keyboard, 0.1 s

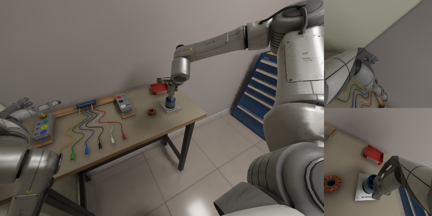R 50 436 590, -1 100 -1, -6 1 100, 16, tips 16 29 122, 18 73 124, 7 48 68, -11 47 60. L -408 271 338, 15 9 98, 98 -15 -14, 104, tips 9 10 133, 25 -112 135, 7 -113 135, -11 -113 131. Base. Head -27 41. Camera 510, 0 66 75, 100 0 0

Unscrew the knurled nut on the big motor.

R> e11 z5
